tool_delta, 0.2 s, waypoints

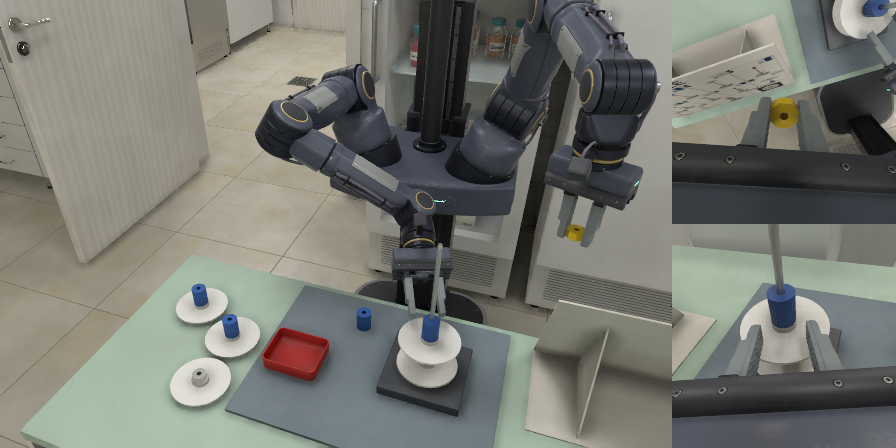R 155 692 729, 1 38 -93, -100 -1 -2, 43. L 348 468 653, 0 100 0, -72 0 69, 25. Base. Camera 824, -1 56 83, 100 2 0

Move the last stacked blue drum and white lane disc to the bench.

R500499504500500500500 L500500500500500500475 B500500500
